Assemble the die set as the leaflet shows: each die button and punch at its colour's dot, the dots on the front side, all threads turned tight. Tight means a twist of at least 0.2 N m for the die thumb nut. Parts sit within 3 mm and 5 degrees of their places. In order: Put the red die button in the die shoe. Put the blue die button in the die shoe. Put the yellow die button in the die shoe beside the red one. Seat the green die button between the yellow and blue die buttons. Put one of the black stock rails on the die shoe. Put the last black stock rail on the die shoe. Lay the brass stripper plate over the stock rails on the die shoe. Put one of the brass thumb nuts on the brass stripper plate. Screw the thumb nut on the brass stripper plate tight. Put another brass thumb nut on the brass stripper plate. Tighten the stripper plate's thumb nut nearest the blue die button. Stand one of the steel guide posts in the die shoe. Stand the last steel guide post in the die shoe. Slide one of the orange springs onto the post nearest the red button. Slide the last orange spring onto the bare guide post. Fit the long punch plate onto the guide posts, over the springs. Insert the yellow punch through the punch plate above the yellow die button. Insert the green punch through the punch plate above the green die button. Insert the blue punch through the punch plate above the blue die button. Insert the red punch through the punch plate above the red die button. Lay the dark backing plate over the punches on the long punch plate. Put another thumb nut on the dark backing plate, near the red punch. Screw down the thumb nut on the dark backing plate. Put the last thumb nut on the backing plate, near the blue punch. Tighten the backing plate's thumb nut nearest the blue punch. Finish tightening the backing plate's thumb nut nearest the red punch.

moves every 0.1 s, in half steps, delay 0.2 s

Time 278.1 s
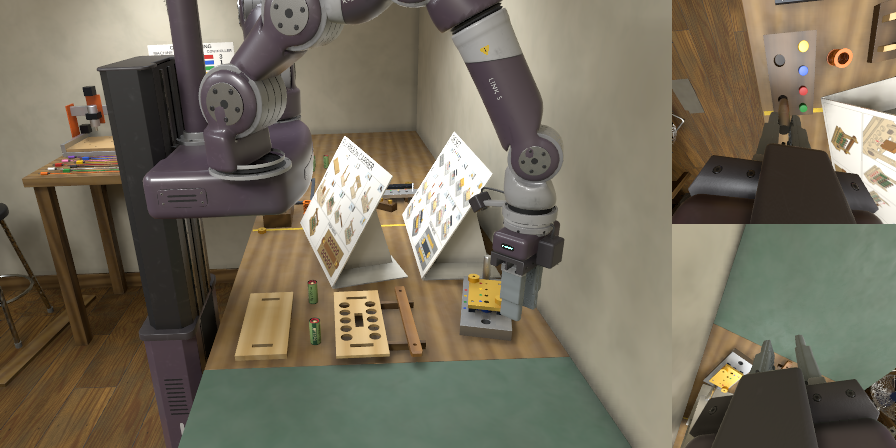C522 R562603414500600500426500432032e525488427 L445618630499600501597501476017e450492609

L587422452499500498500
L592424445
L592424442
L590424439
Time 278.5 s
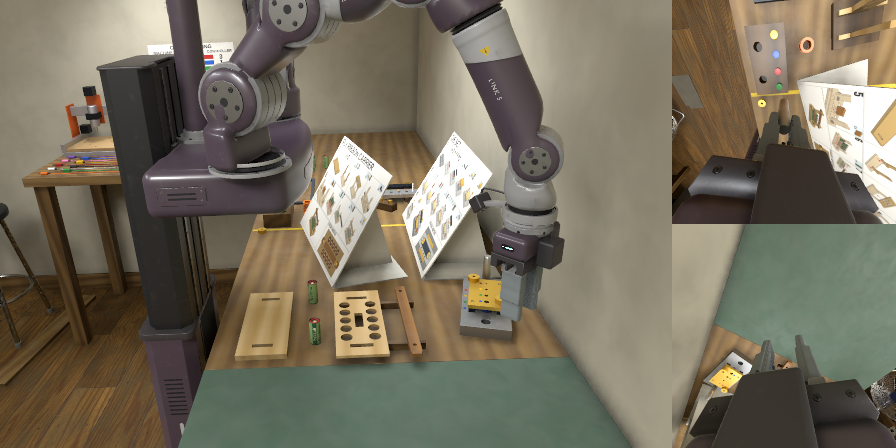C522 R562603414500600500426500432032e525489427 L462600621499600501597501476017e464475598

L588424438
L587424436
L586424434
L585424433
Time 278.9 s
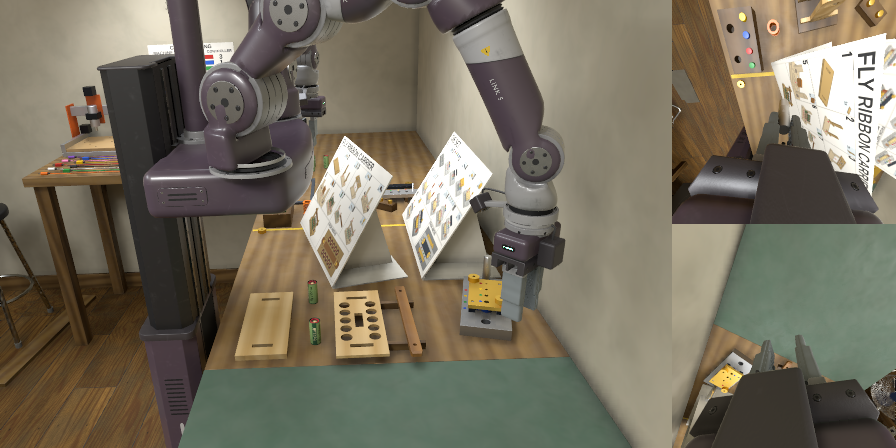C522 R562603414500600500426500432032e525489427 L481584608499600501597501476017e474462580

L583428431
L585440424
L588456418
L590476411
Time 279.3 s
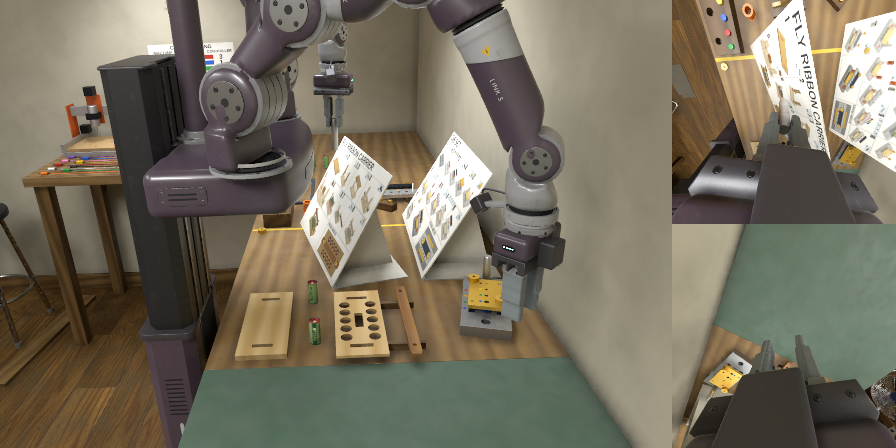C522 R562603413500600500426500432032e525489427 L500569594499600501597501476017e476454561

L591490407
L587498405
L584500400
L578504397
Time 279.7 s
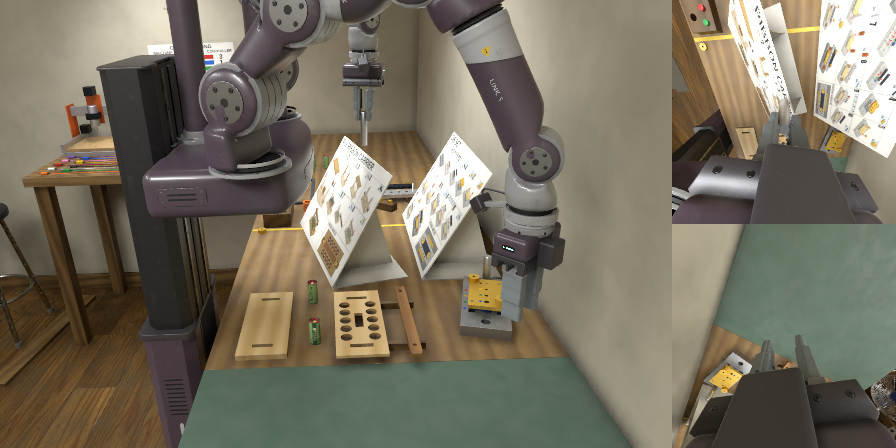C522 R562603413500600500426500432032e525489427 L516565577499600501597501476017e480454555

L577512395
L571530397
L565546400
L561558401
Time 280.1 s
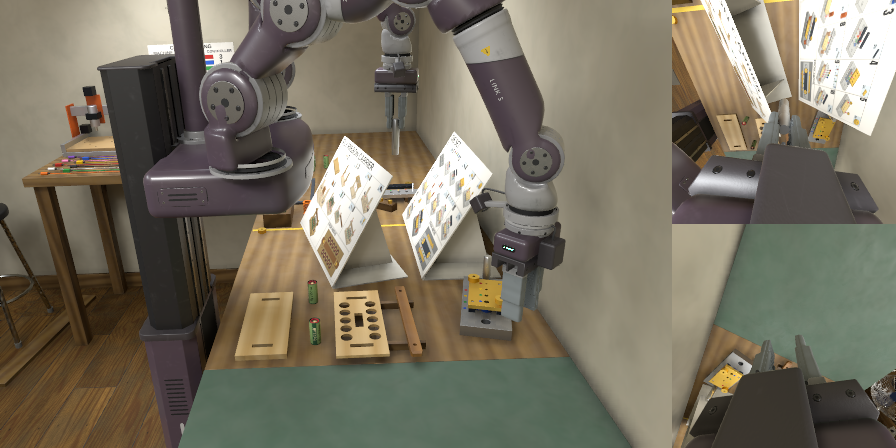C522 R562603413500600500426500432032e525488427 L536567553500600501597501476017e494458547

L556564402499502498500
L551564401
L548564398
L547564397
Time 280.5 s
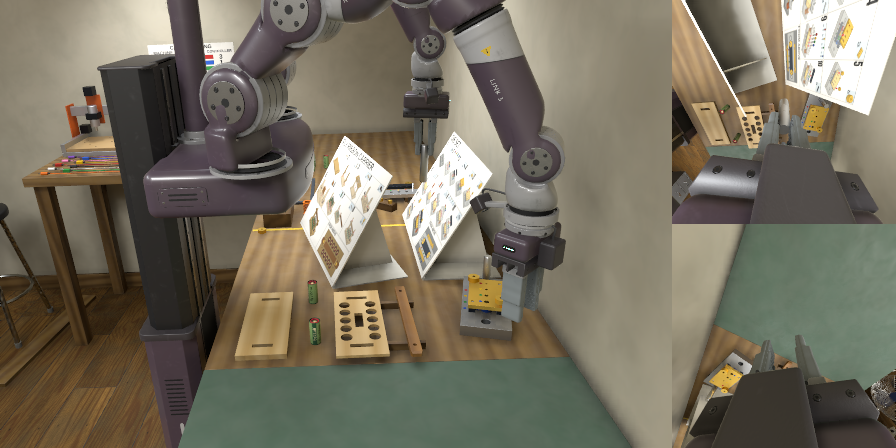C522 R562603413500600500426500432032e525488427 L549580533499600501597501476017e510469536

L545564398
L543566398
L540566394
L537566394
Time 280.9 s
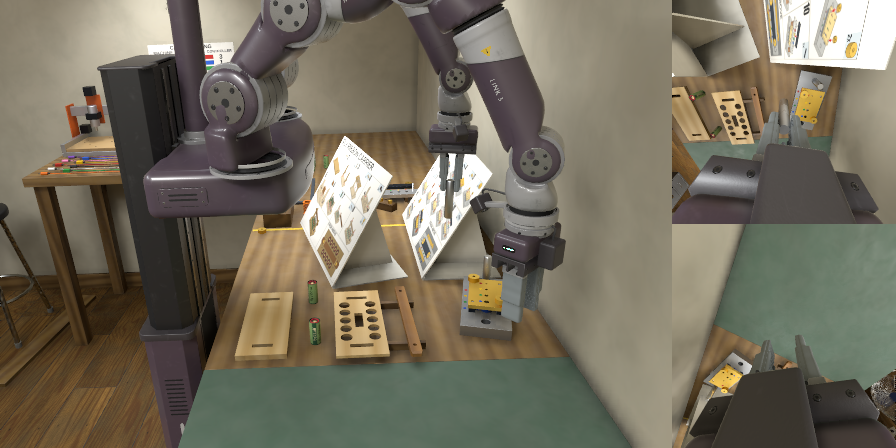C522 R562603413500600500426500432032e525488427 L560594511499600501597501476017e521484522

L534564397
L530568401
L524570413
L516574440
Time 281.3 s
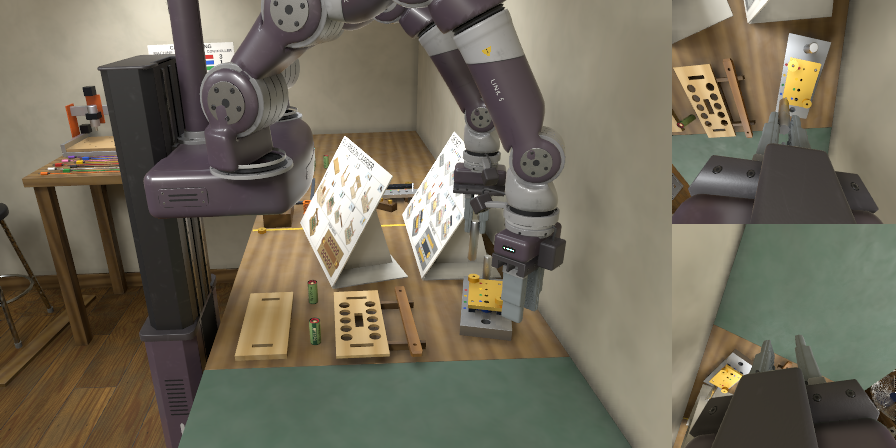C522 R562603413500600500426501432032e525488427 L567606491499600501597501476017e525498512

L507572468
L501556489
L497538497
L497524500
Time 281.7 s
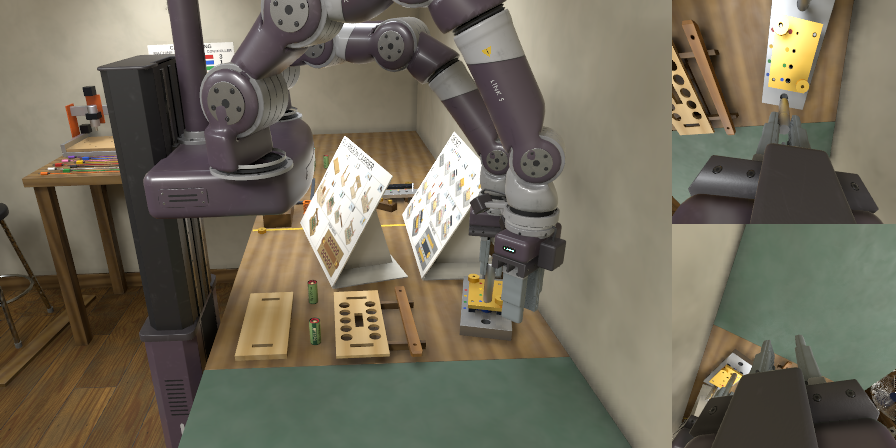C522 R562603413500600501426501432032e525488428 L571623477499600501597501475017e528520503

L497514500
L498504501
L498500501
hold
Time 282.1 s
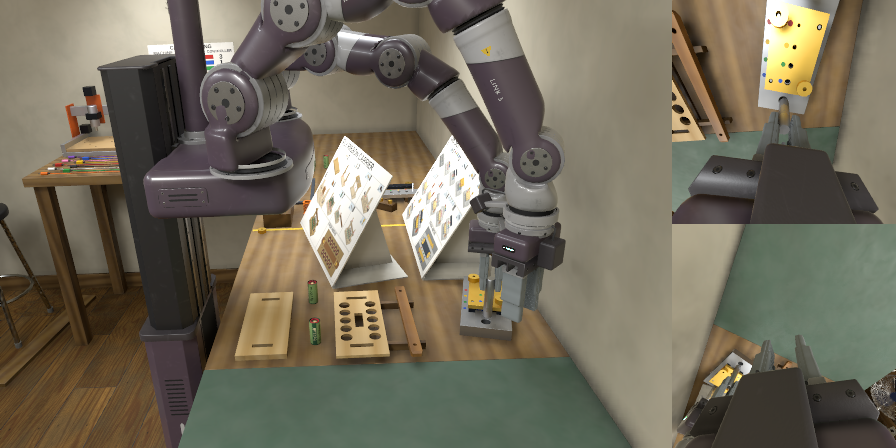C522 R562603413500600501426501432032e525488427 L571628476500600500597500475017e528524503

hold
hold
hold
L497496505
hold
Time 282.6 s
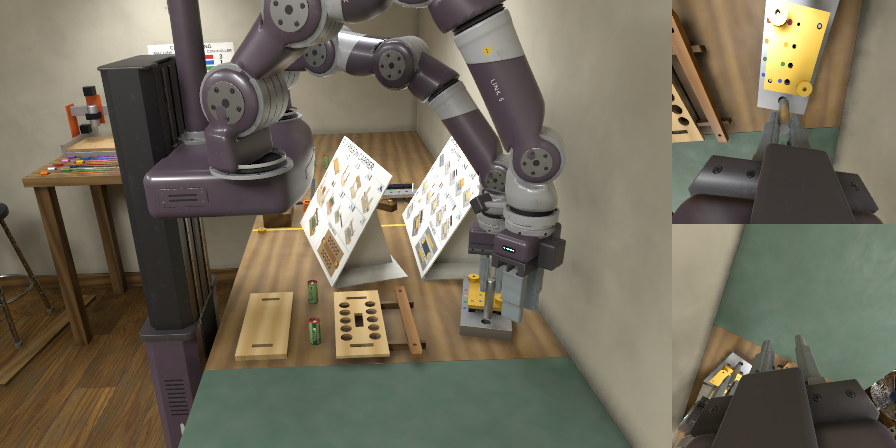C522 R562603413500600501426500432032e525488427 L571629476500600500597500475017e528524503

hold
L497496503
hold
hold
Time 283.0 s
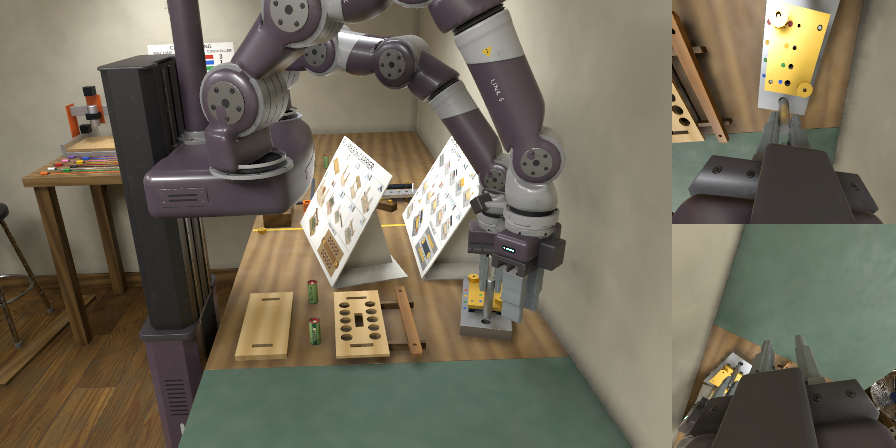C522 R562603413500600501426500432032e525488427 L571629477500600500597500475017e528523503

L497498503
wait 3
L497498503
L496504501
L494508499499500498500
L494508499
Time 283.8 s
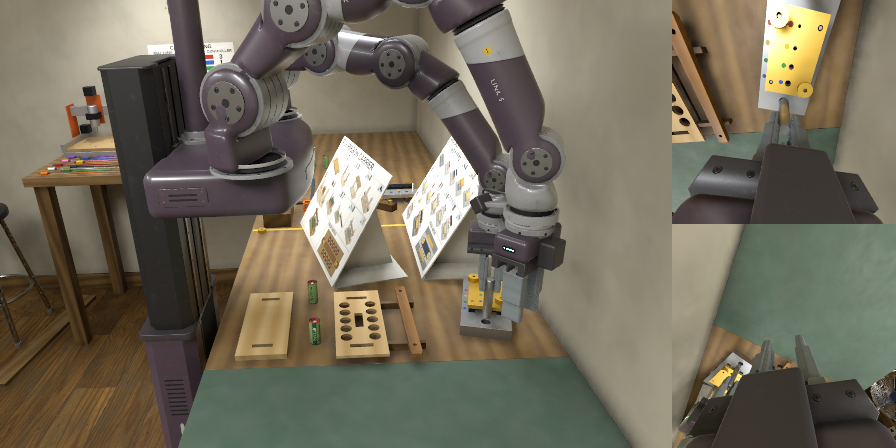C522 R562603413500600501426501432032e525488427 L571629477500600500597500475017e528524503

L496506501497500500500
L496508501
L497508503
L497508503
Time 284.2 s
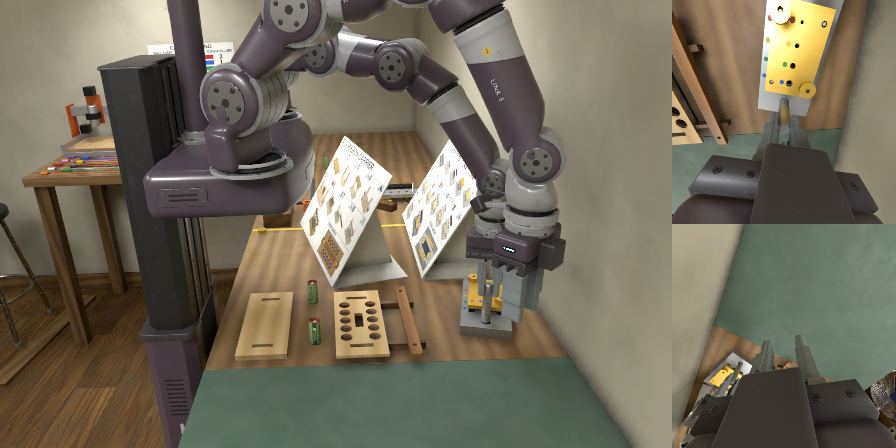C522 R562603413500600501426501432032e525488427 L571632476500600499597499476017e528525503

L497510503
L497510503
L497508503
L497508503
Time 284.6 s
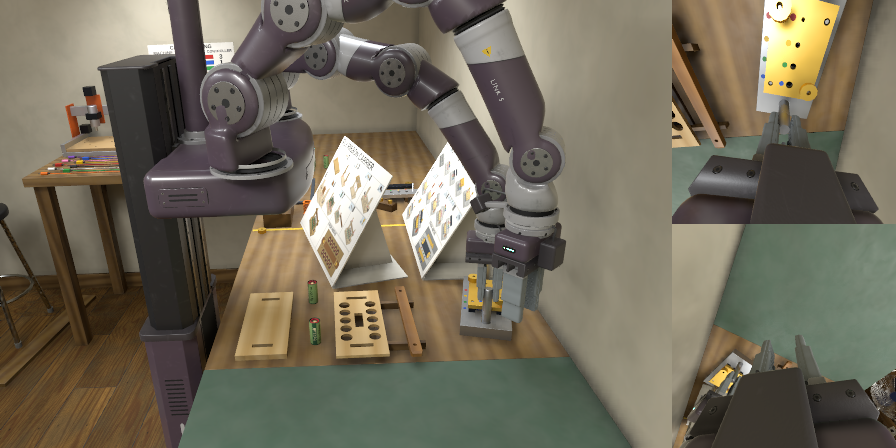C522 R562603413500600501426501432032e525488427 L571634476501600499597499475017e528528503

L497508503
hold
hold
hold
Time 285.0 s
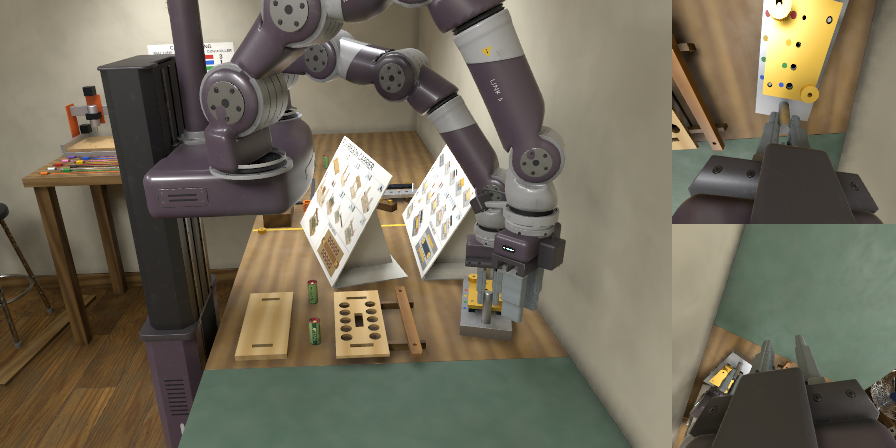C522 R562603413500600501426501432032e525488427 L571636476501600499597499475017e528529503

L498498501
hold
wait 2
L497496503
hold
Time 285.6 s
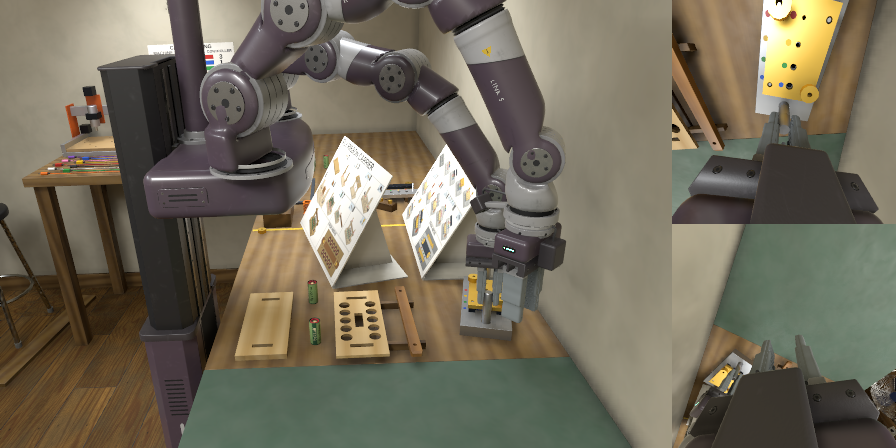C522 R562603413500600501426500432032e525488427 L571636476500600499597499475017e528530503

hold
hold
L498496501500500500510
L498498501500500500506
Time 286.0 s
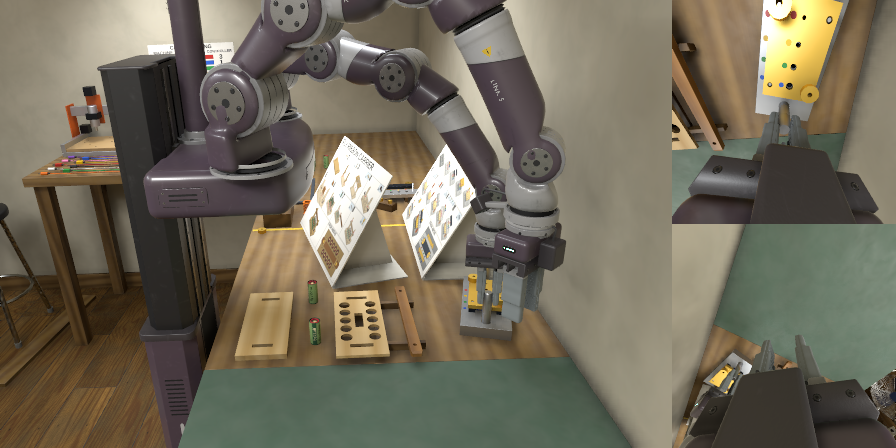C522 R562603413500600501426500432032e525488427 L571636476500600499597499475017e528529503

hold
hold
L497498503
L497486503
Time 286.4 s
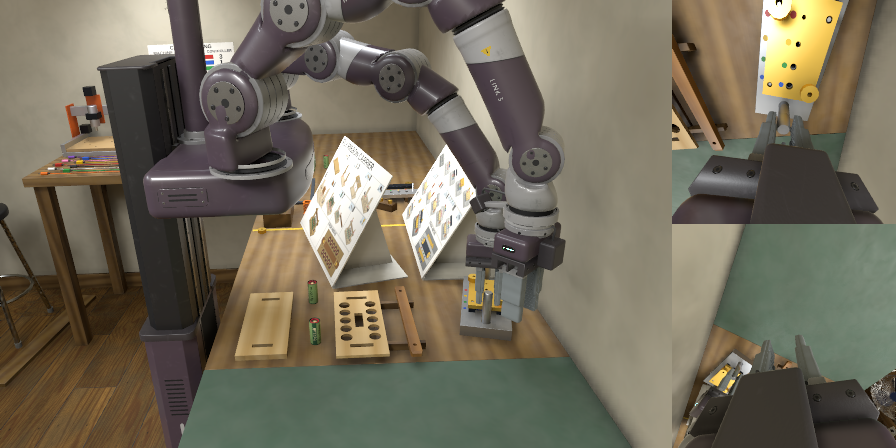C522 R562603413500600501426501432032e525488427 L571636476500600499597499475023e528530503

L495466504
L493440511
L488418520500500500503
L476408540
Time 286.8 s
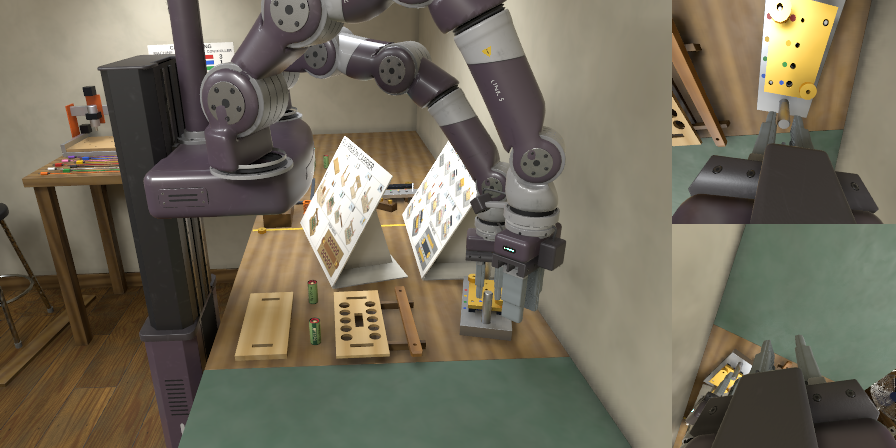C522 R562603413500600501426500432032e525488427 L570631477501600499597499475023e528526503

L459410567501500502503
L451416585
L447418593501500502503
L445420594
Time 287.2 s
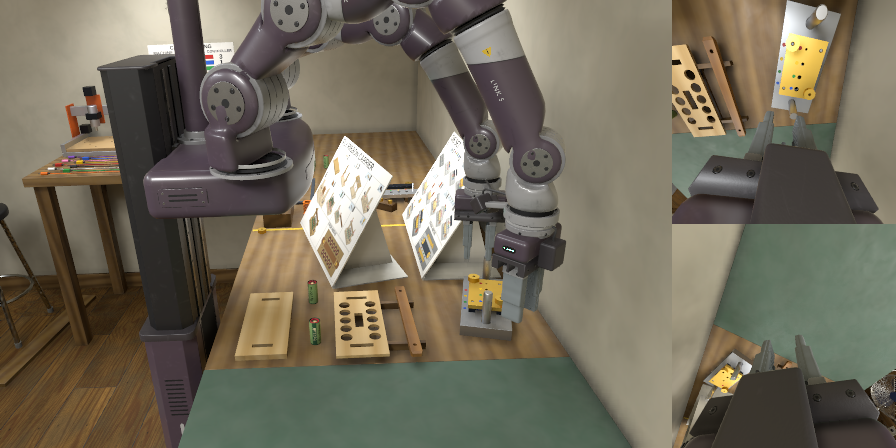C522 R562603413500600501426501432032e525488427 L563611489501600498597498475030e524499511

L444422593503500503503
L443422594
L445422594503498503504
L442428597
